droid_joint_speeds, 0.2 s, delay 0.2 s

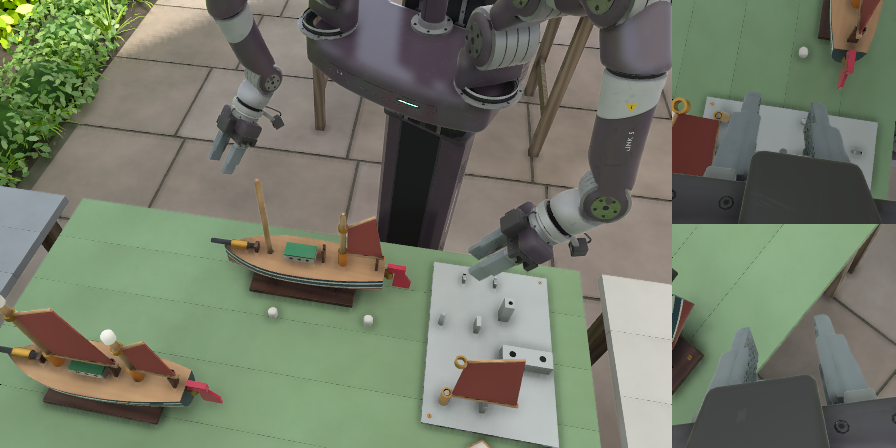R joints 17 23 69 105 0 -55 0, 359 -277 172, 59 -17 -79, -29 -96 0, 47. L joints 51 32 20 110 -124 -47 12, 358 341 295, 36 -52 -78, -90 -42 -13, 37. Torso joints 896. Base. Camera 897 430 1028, -50 -36 -79, -58 81 0

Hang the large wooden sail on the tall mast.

[0.00, 0.00, 0.00, 0.00, 0.00, 0.00, 0.00, 0.50, 0.12, 0.56, -0.27, -0.70, -0.40, -0.39, 0.44, 0.61, 0.000, 0.000, 0.000, 0.00]
